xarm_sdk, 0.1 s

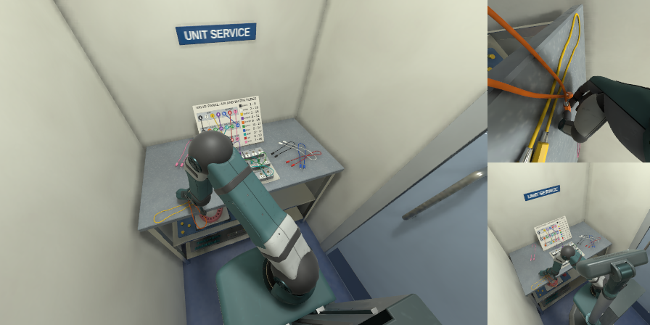R 559 268 3, 66 -20 -72, 29 96 0, 2, tips 18 34 105, 18 59 108, 7 43 68. Base. Head -19 47. Camera 15 147 740, 65 -22 -73, -32 -95 0
arm.set_servo_cartesian([558.8, 267.5, 3.0, -179.9, 43.9, 163.1])
arm.set_gripper_position(17)
arm.move_thumb(17.9, 34.2, 105.3)
arm.move_index(18.1, 59.0, 108.3)
arm.move_middle(6.8, 43.3, 67.8)
base.move(0.0, 0.0, 0.0)
head.move(-18.8, 47.0)

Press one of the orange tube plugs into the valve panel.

arm.set_servo_cartesian([559.1, 267.5, 2.7, -179.9, 43.9, 163.1])
arm.set_gripper_position(53)
arm.move_thumb(17.9, 30.6, 105.1)
arm.move_index(18.3, 61.1, 108.2)
arm.move_middle(6.8, 43.4, 68.3)
base.move(0.1, 0.0, 0.0)
